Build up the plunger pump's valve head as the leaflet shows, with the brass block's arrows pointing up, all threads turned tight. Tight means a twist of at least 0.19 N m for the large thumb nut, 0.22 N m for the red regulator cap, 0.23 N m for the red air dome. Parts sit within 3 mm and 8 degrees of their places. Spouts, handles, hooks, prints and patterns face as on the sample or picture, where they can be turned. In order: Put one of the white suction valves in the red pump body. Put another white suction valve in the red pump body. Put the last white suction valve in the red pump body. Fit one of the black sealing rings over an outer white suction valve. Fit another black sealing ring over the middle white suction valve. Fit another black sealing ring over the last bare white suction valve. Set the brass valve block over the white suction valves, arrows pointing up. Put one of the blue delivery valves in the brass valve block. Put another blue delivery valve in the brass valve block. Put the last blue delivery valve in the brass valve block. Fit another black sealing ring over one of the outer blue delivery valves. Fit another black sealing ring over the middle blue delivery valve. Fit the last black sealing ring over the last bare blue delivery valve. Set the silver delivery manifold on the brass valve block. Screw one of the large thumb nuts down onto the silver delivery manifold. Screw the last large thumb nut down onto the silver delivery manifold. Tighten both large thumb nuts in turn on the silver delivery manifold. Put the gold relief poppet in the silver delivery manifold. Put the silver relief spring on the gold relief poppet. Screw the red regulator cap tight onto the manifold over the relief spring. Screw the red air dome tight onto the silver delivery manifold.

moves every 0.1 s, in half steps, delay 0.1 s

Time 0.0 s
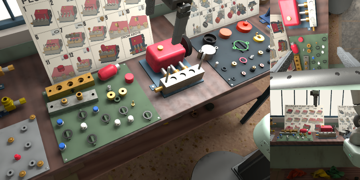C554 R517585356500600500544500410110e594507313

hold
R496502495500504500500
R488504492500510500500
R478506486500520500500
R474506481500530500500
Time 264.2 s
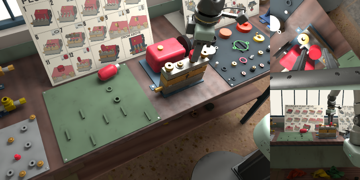C554 R548625374500600500501500400041e601507329

R500500500500396500500
R500500500500396500500
R500500500500398500500
R500500500500398500500
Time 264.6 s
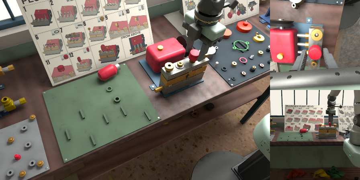C554 R548625374500600500573500431041e602507331

R500500500500396500500
R500500500500396500500
R500500500500396500500
R500500500500396500500
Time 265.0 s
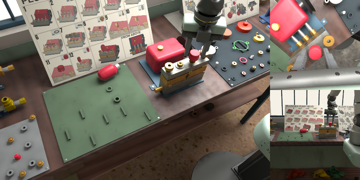C554 R548625374500600499600500504041e603507332

R500500500500400500500e511500510
R500500500501418502500
R501500502501440502500
R500500500500466500500
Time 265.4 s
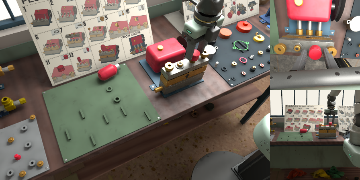C554 R548625374500600500578500562041e604507334

hold
hold
R500500500500530500483
R500500500500564500500
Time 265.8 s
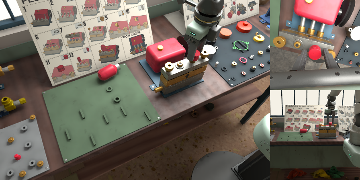C554 R548625374500600500570500571038e604507334

R500500500500586500500
R500500500500600500500
R500500500500606500500
R500500500500608500490
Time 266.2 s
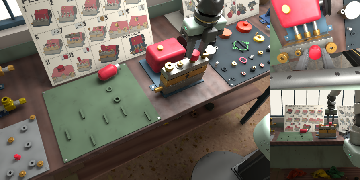C554 R548625374500600499599500510031e603507332

R500500500502608499500
R500500500502608499500
R500500500502608499500
R500500500502608499500
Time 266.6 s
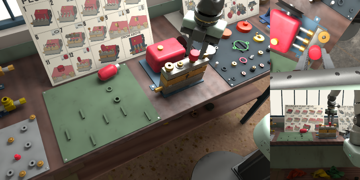C554 R548625374500600499574500433030e601507330

R500500500502608499500
R500500500502606499500
R500500500502606499500
R500500500502608499500e499500498
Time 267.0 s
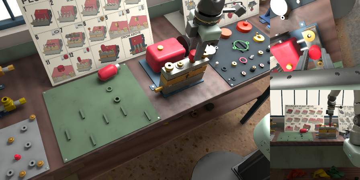C554 R548625374499600499501499400030e600507329

R500500500502608499500
R500500500501608497500
R500500500501608497500
R500500500501608497500
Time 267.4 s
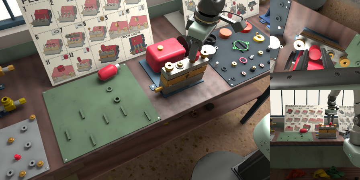C554 R548625374499600499427499432030e599507328

R500500500501608497500
R500500500501606497500
R500500500501606497500
R500500500499608498500
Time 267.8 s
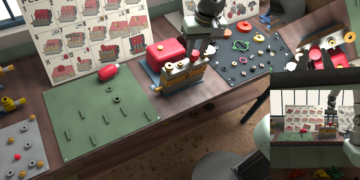C554 R548625374499600500400499508030e598507326

R500500500499608498500
R500500500499608498500
R500500500499608498500
R500500500499608498500
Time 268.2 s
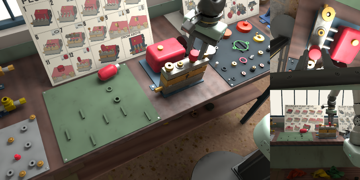C554 R548625374499600500439499579030e596507324

R500500500499608498500e496500500
R500500500499604498500
R500500500499588498500
R500500500500570500500
